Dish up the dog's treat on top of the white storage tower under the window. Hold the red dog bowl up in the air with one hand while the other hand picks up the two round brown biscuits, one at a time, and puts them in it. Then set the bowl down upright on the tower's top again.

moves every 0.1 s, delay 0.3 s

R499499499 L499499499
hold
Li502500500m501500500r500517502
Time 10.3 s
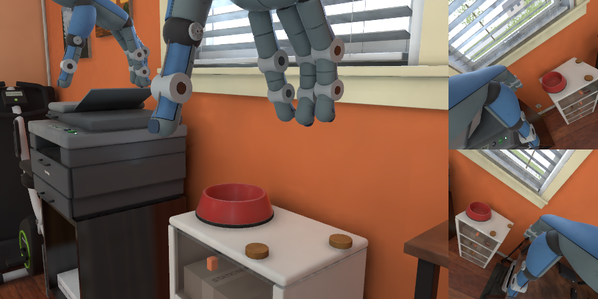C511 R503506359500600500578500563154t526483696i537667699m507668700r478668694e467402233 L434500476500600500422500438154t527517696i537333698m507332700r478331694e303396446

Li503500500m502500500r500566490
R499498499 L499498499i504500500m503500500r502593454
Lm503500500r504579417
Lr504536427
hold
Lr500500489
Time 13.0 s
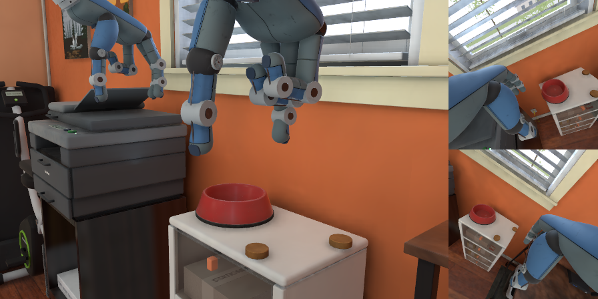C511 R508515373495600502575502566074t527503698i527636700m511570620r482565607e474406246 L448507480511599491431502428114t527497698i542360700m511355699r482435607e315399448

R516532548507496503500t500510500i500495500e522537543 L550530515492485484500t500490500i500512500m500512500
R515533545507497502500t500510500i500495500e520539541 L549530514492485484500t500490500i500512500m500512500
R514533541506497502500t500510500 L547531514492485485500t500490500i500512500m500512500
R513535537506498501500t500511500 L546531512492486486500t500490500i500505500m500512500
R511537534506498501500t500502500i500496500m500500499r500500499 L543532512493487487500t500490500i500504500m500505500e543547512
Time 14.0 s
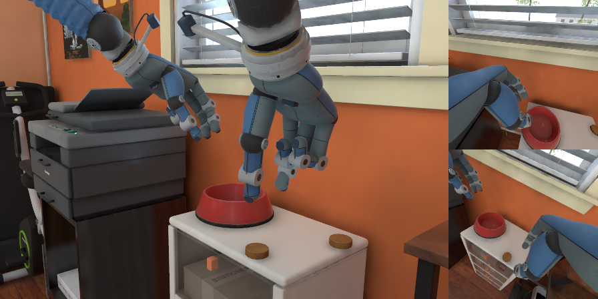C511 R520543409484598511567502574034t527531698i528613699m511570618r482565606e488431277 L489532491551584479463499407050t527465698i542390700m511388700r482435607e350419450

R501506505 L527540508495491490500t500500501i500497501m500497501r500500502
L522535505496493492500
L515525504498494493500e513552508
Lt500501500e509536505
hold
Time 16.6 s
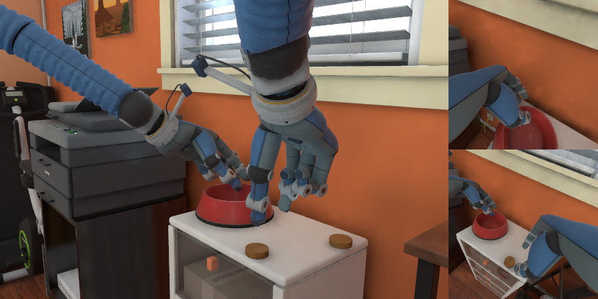C511 R522554417483597515566500575034t527533698i527616700m511570620r482565606e491440284 L509565496568571481480493402042t527459698i541392700m511391699r482435607e360462462

Le510511495
hold
Lt500496500i500506499m500504500
Lt500495500m500505500
Lt500495500i500506500
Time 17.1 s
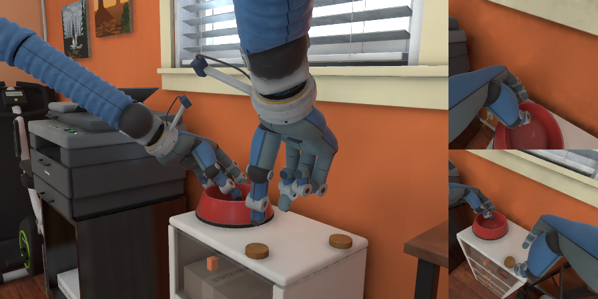C511 R522554417483597515566500575034t527533698i527616700m511570620r482565606e491440283 L509571496568571481480493402042t527459698i541392700m511391699r482435607e360468463

Lt500496500i500504500m500505500
Lt500496500i500504500m500505500
Lt500496500i500505500m500505500
Lt499496500i500505500m500505500
Lt499501500i500505500m500505500
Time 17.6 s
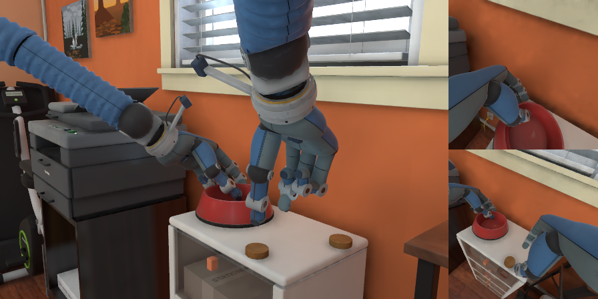C511 R522554417483597515566500575034t527533698i527616700m511570620r482565606e491440284 L509571496568571481480493402029t527453698i541399700m511398700r482435607e360468463

Li500505500m501500500
Li500505500m500499499
Li500505500
Li500505500
Lt501494499i500502499m500502499r500500499
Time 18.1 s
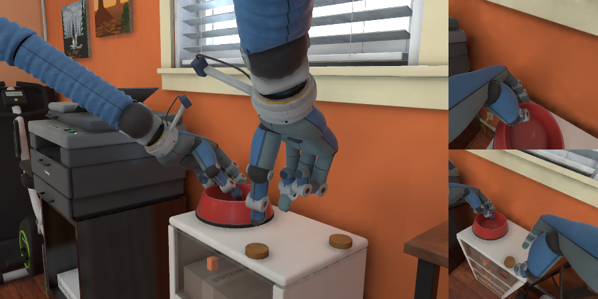C511 R522554417483597515566500575034t527533698i527616700m511570620r482565606e491440284 L509570497568571481480493402023t526453698i541407700m511402700r482435607e360468463

Lt501486496i499505497m500506498r500500495
Lt501484496i499506497m500507498
Lt501484496i498507497m500507498r500500495
Lt501482495i498509497m499508497r500500495
Lt502479494i498510496m499509496
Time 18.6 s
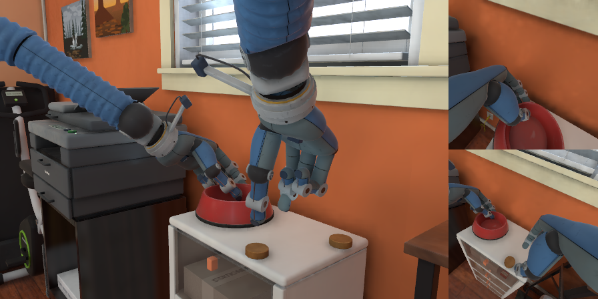C511 R522554417483597515566500575034t527533698i527616700m511570620r482565606e491440284 L509571496568571481480493402019t527450698i542410699m511402699r482435604e360468463

Lr500499496
Lt502477493i498511496m500511496r500499496
Lt503474492i498512496m500512495r500499496
R497502500 L498496499t503469490i497515495m499514494r500499496
R496507502 L498490499t502475493i498512496m499512495r500499496
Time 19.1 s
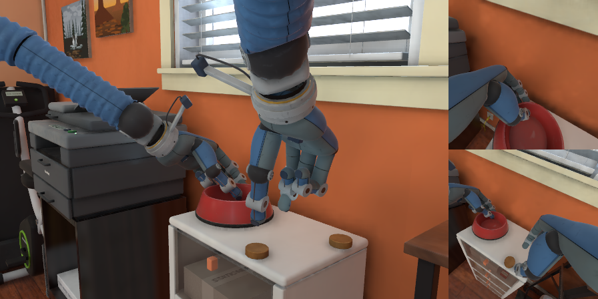C511 R522554417483597515566500575034t527533698i527616700m511570620r482565606e491440283 L509571496568571482480493402017t526450697i542410699m511402699r482435597e360468463

R493514504 L498482499t502478493i498511496m499511495r500499497
R491520506 L498475499t503475492i497512495m499513494r500498498
R490522507 L498468499t504472491i497514495m499515494
R490524507e499519523 L498460499t504470490
R491522506e500520520 L498456499
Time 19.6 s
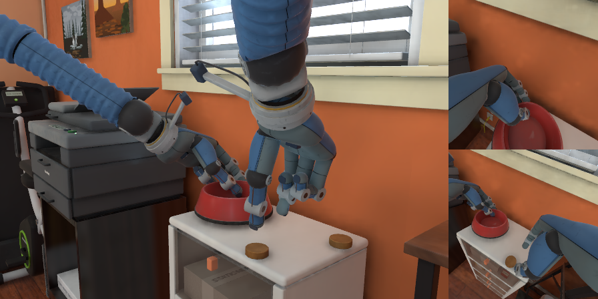C511 R521557418483597515566500575034t527533698i527616700m511570620r482565606e491441285 L509568496568571482481494402017t526449697i542411699m511402699r482433591e359467463

R491519506e500519517 L498457498i497514494m499516493
R494512503 L498467498
R496507501 L498480497
R497503500499500500500
hold
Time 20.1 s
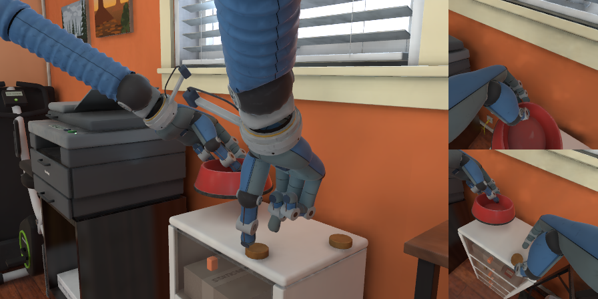C511 R518566421483597515566500575034t527533698i527616700m511570620r482565606e490444291 L509552497569570482481494402016t526449697i542411699m512402699r482431590e357456462

hold
R498498499500500499500
hold
hold
hold
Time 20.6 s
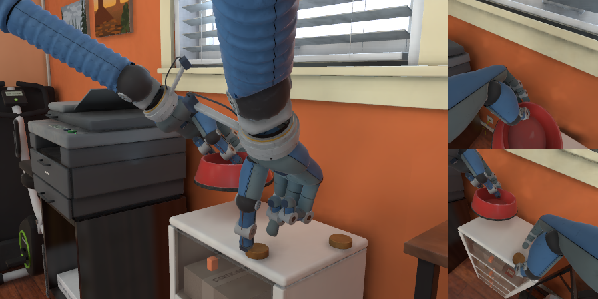C511 R518568422482597514566501575034t527533698i527616700m511570620r482565606e490445293 L509549496568571482480493402016t526449697i542411699m512402699r482431590e357452462

hold
R497501499
R496503499
R495504500
R495505501501501500500
R495505501
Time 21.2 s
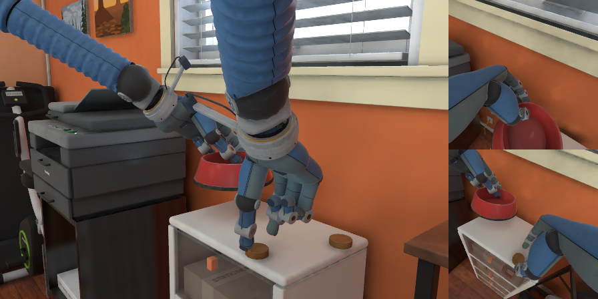C511 R518568422483598514566500575034t527533698i527616700m511570620r482565606e489445293 L509549496568571482480493402016t526449697i542411699m512402699r482431590e357452462

R496505501
R496505500
R497505499
R497506498
R498506498 Lt505471490m498517492
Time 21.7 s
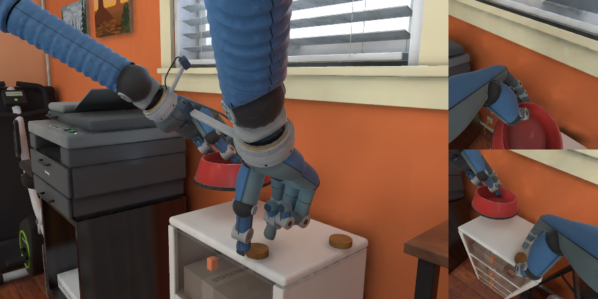C511 R517571422483597515566500575034t527533698i527616700m511570620r482565606e489445295 L509549496568571482480494402016t526449697i542411699m512402699r482431590e357452462

R498506498
R498505499e503516505
R498505498
R498506498
R498498498 L499498498
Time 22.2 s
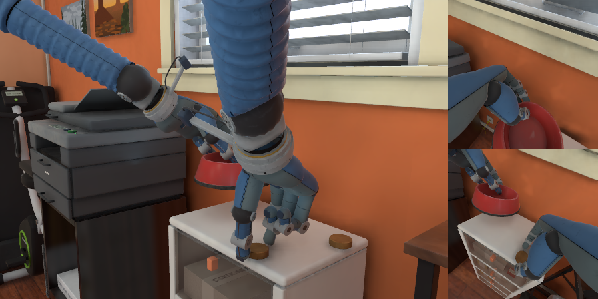C511 R516574423483597515566500575034t527533698i527616700m511570620r482565606e489447296 L509549496568571482480494402016t526449697i542410699m511402699r482431590e357452462

L499498498
hold
hold
hold
hold
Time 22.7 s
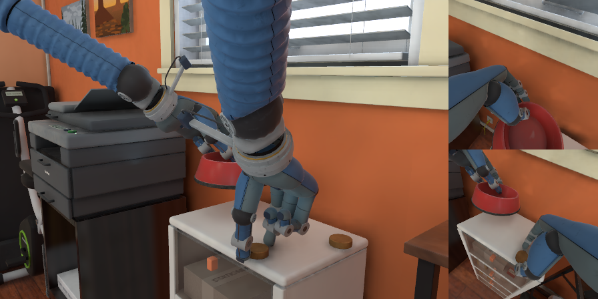C511 R517574423483597515566500575034t527533698i527616700m511570620r482565606e489448296 L509549496568571481480493402016t526449697i542410699m511402699r482431590e357452462

Rt500502500i500499500
R498499498t500506500i501494500
hold
Rt499505500i500494500
Rt500504500i500495500
Rt500504500i500495500
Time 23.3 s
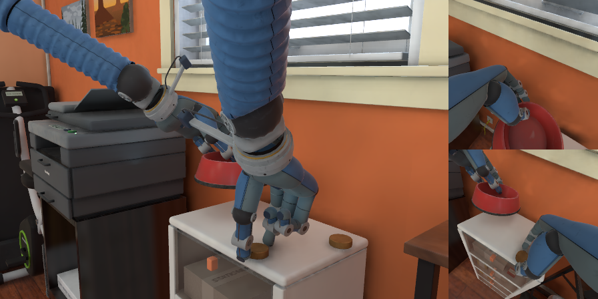C511 R516574423483597515566500575029t527537698i528613700m511570620r482565606e489447296 L509549496568571482480494402016t526449697i542410699m511402699r482431590e357452462

Rt500504500i500494500
Rt500500499i500498500
Rt501504499i501494499m500500498r500500498
Rt501510498i502490497m500499495r500500495
Rt501513498i502488497m500499495
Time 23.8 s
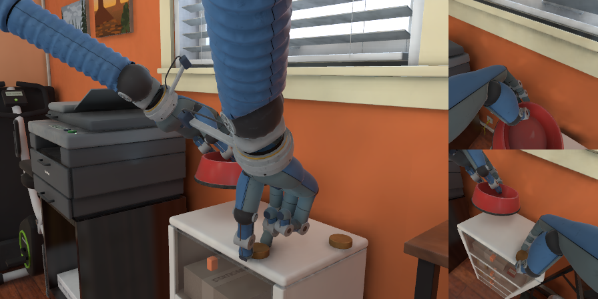C511 R517574423483597515566500575021t526541698i528607700m511570620r482565606e489447296 L509549496568571482480494402016t526449697i542410699m511402699r482431590e357452462

Ri501489497m500499495r500500495
Rt501513497i501488497m500500495r500500495
Rm500500495
Rm500500495r500501496
Rm500500495r500501496
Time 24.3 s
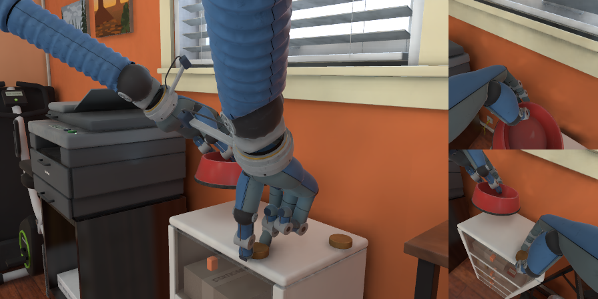C511 R517574423483597515566500575019t527542698i528605700m511569613r482565600e489447296 L509549496568571482480494402016t526449697i542410699m511402699r482431590e357452462

hold
R498497498m500500495r500501496 Li497513495m499518491
R498489499
R498479500m500501497r499502497
R498467502m500502498r499502498
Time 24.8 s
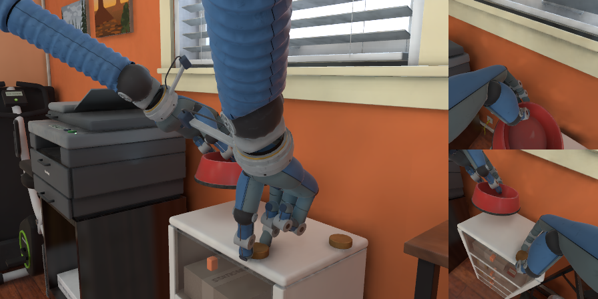C511 R517574423483597515566500575019t527542698i528605700m511569606r482566594e489447296 L509549496568571482480494402016t526449697i542410699m511402699r482431590e357452462

R498459505
R498449514e499497499
R499443523500500501500e499502505
R500440533e497507513
R500442540501500501500e494510523 L498499499
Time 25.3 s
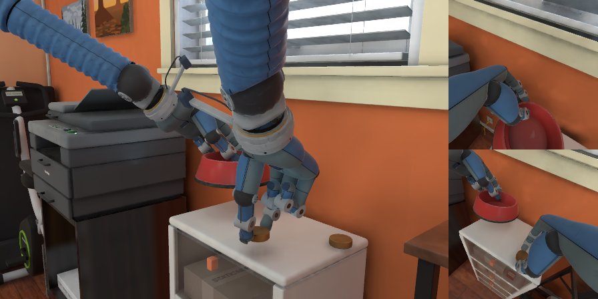C511 R517564424483597515567500575020t527542698i528605700m511571602r481568590e488443295 L509549496568571481480494402016t526449697i541410699m511403699r482431590e357452462

R498449547
R496458552502500501500
R494468558
R491476563
R488484565
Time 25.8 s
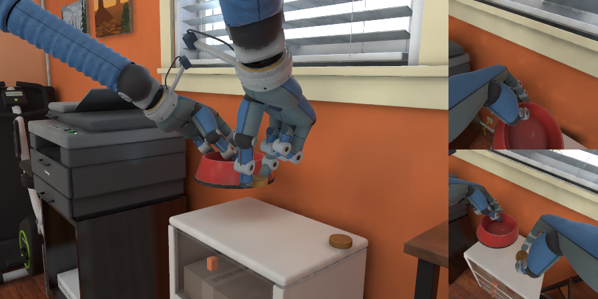C511 R517542439482597515566501575020t527542698i528605700m511571601r481568590e486441298 L509549496568571482480494402016t526449697i541410699m511403699r482431590e357452462

R486489564e465542568
R483496554
R483505543503501498500
R484518530
R487528521
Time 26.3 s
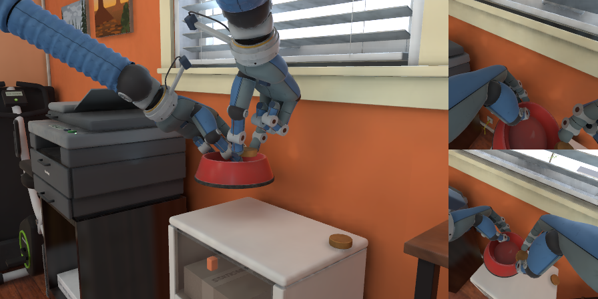C511 R513534464479597515566503575020t527542698i528605700m511571601r481568590e476450320 L509549497568571482480494402016t526449697i541410699m511403699r482431590e357452462

R491531512
R494529506
R497522501
R497516499
R498509498
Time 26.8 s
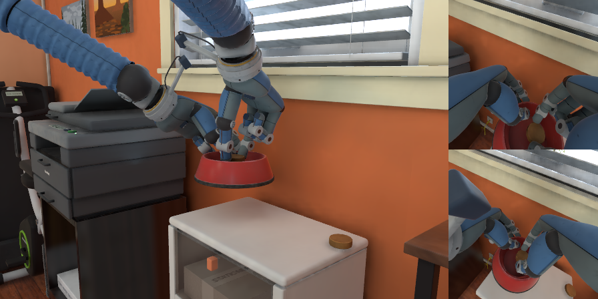C511 R508543476480597516566501575020t527542698i528605700m511571601r481568590e468460334 L509549496568571482480494402016t526449697i541410699m511403699r482431590e357452462

hold
hold
hold
Ri502489498m500501500r500501500
R499497496500500500500t501506499i501495499
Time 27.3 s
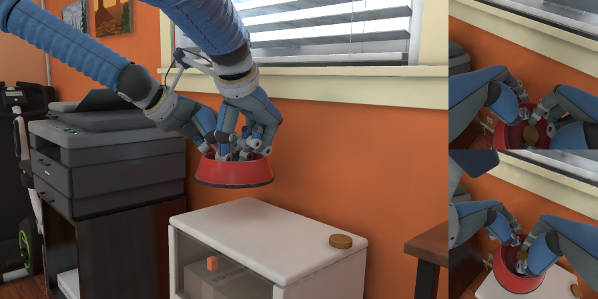C511 R507549477481597517566500575020t527542698i528605700m511571601r481568590e467463335 L509549497568571482480493402016t526449697i541410699m511403699r482431590e357452462

Rt500499500i499500500m500499500r500499500
Rt500498500i500501500m500499500r500499500
Rt500497500i500502500
Rt500497500i500504500
Rt500496500i499506500m500499505r500499505
Rm500499509r500498508
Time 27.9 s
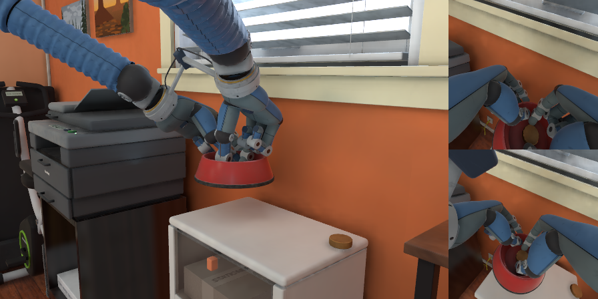C511 R508549477481597517566500575023t526540698i528607700m511571601r481568590e467463335 L509549497568571481480493402016t526449697i541410699m511403699r482431590e357452462

Rm500500510r500498508
Rm500500510r500499509 Lt504472491i498513496m499518491
Rt500498501m499500508r501499508
R498492497t500497501m499499505
R499483496m500500504r500499503
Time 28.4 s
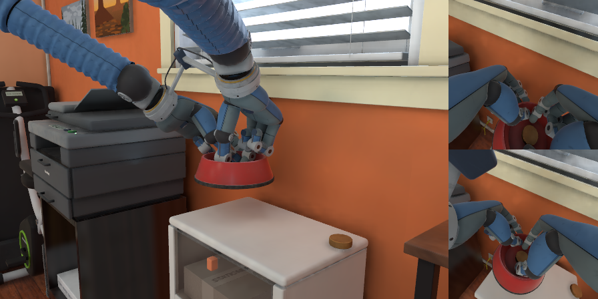C511 R508549477481597517566500575029t526537698i527613700m511570610r481566598e467463335 L509549496568571482480494402016t526449697i541410699m511403699r482431590e357452462

R504470492t500498500
R510458487m500501502
R521460478500502500500t500498500i500502500e506496492
R531471470500503500500t500499500
R542488461500505500500
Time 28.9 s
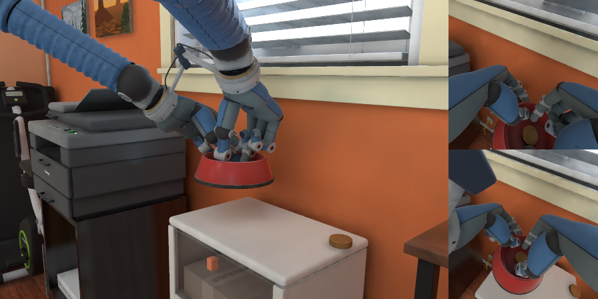C511 R508545477481597517566500575031t526535699i527614700m511569619r481565606e467461335 L509549497568571482480494402016t526449697i541410700m511403699r482431590e357452462

R549502455500506500500r500500501
R553510452499507500500
R553514451499508500500e520517479
R552519451499509500500e518519481
R551523452499510500500e516522483
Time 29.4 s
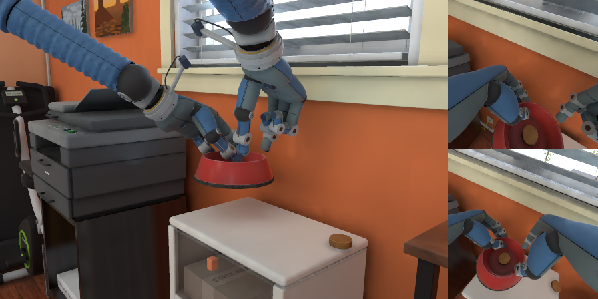C511 R521536466483597518570499571033t526534698i527616700m511570620r481564606e474454325 L509549496568571481480494402016t526449697i541410700m511403699r482431590e357452462

R550528453499510499500e514524487
R549532454499511499500e512526490
R545534457499511499500e510528493
R540537461499511499500
R530537470499509499500
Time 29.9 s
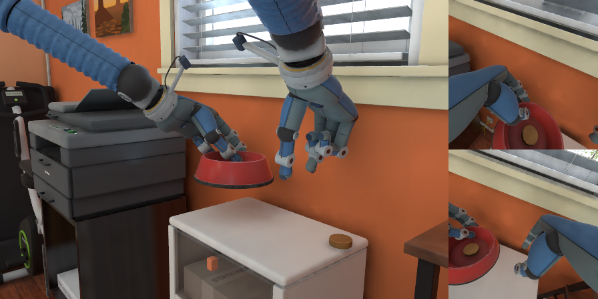C511 R542545447485597519578500562033t526534698i527616700m511570620r481564607e483456313 L509549496568571482480494402016t526449697i541410700m511403699r482431590e357452462

R519537479499507498500
R510532488499505498500
R504527492499504498500
R501519496499503499500
R499510497
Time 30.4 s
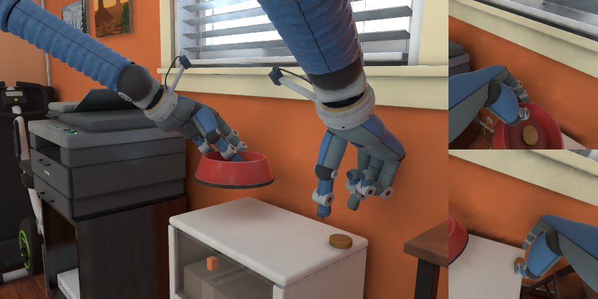C511 R558560433487597520586501551033t526534698i527616700m511570620r481564607e487462308 L509549496568571482480494402016t526449697i541410700m511403699r482431590e357452462

hold
hold
hold
hold
R497499499
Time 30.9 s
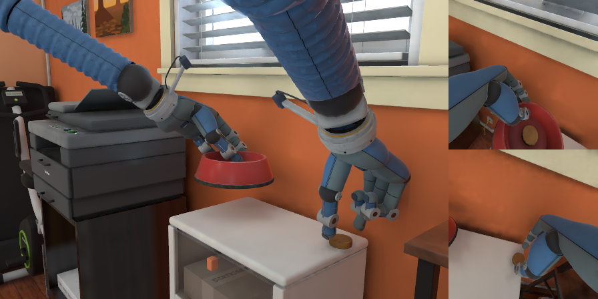C511 R560568432488597520588501548033t526534698i527616700m511570620r481564607e487465310 L509549496568571482480494402016t526449697i541410700m511403699r482431590e357452462

R497501500
R496503501500500499500
R495504502
R495504502
R495504502
R495504501
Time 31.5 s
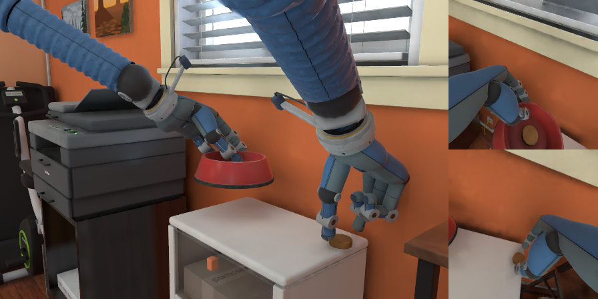C511 R560569432489597520588500548033t526534698i527616700m511570620r481564607e486466310 L509549496568571482480494402016t526449697i541410700m511403699r482431590e357452462

R496504500
R497504499
R497504499
R497504499
R497504498
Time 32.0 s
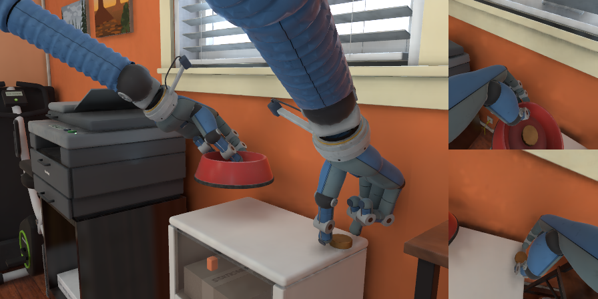C511 R559572433489598519588500548033t526534698i527616700m511570620r481564607e486467312 L509549496568571482480494402016t526449697i541410700m511403699r482431590e357452462

R498504498
R497497498 L498498498
R497497498 L499498498
hold
hold
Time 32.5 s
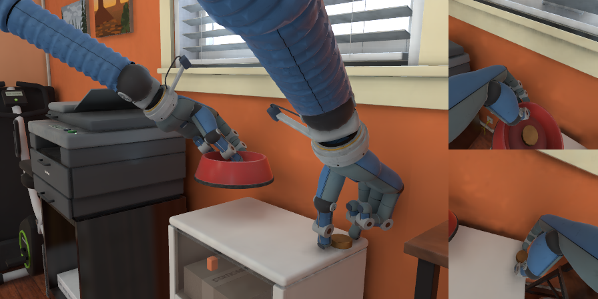C511 R559574433489597520588500548034t527533698i527616700m511570620r481564607e485468313 L509549496568571482480494402016t526449697i541410700m511403698r482431590e357452462

Rt500500499
hold
Rt500505500i500495500
R499497498i500494500
Ri500494500
Rt500505500i501494500
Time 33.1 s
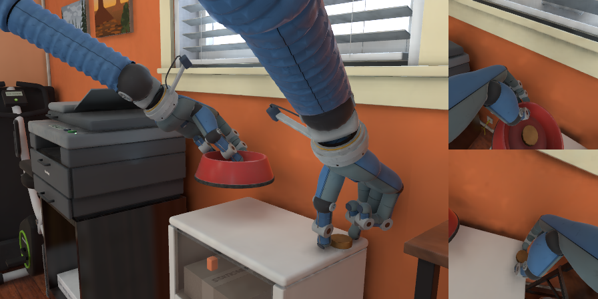C511 R559574433489598519588500548033t527534698i527616700m511570620r481564607e485468313 L509549496568571482480494402016t526449697i541410700m511403698r482431590e357452462

Rt500505500i501494500
Ri501494500
Rt500501499i500497499
Rt500506498i500493498m500500497r500500497
Rt501511497i501489497m500499495r500500495
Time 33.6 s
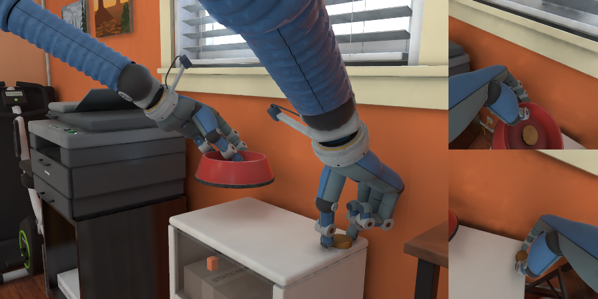C511 R559574433489598519588500548022t527541698i528608700m511570620r481564607e485468313 L509549496568571482480494402016t526449697i541410700m511403698r482431590e357452462

Rt501513497i501488497m500499495
Rt501513498m500500495r500500495
Rm500500495r500500495
Rm500500495
Rm500500495r500501496
